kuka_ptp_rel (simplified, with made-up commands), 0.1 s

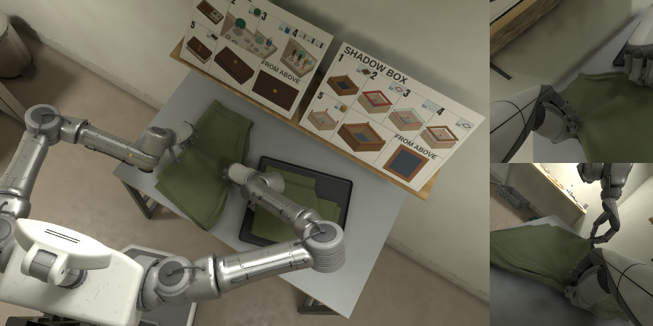R joints 77 85 -109 124 108 -11 -43, 507 -306 840, 12 8 -99, 33 94 11, 0, tips 18 48 131, 24 63 135, 7 61 134, -11 57 131. L joints 71 26 -81 109 34 -73 77, 586 -113 893, 1 -1 -100, -88 47 -2, 0, tips 18 -49 132, 25 -62 136, 6 -61 135, -11 -55 131. Torso joints 708. Base. Camera 42 -335 2322, 34 0 -94, 22 -97 8

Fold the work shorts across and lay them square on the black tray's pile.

R: PTP_REL {A1 -2.36, A2 1.04, A3 3.91, A4 -0.22, A5 4.03, A6 -1.32, A7 -3.78}
L: PTP_REL {A1 0.08, A2 0.05, A3 0.10, A4 0.21, A5 0.11, A6 -0.18, A7 0.03}
